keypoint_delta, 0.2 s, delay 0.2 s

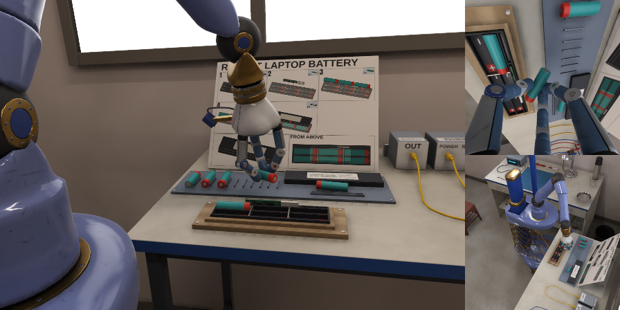R 52 244 655, 17 97 17, 72 -24 65, 9, tips 0 -25 146, 6 3 146, -5 3 147. Base. Camera 315, -2 31 95, 100 5 0

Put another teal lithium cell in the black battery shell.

R513511446495497519467500517t500512495i487493492m514491491 B500500500
